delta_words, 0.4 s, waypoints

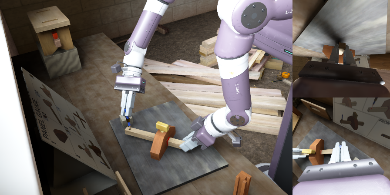R -117 558 710, -20 73 -65, -93 7 36, 6. L 74 630 617, -58 77 27, -43 0 -90, 19. Base. Camera 676, -5 58 82, 100 9 0

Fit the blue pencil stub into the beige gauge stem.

R right 3 down 14 near 2 tipaway 0 close 6 L right 0 tipaway 0 close 19 B500500500
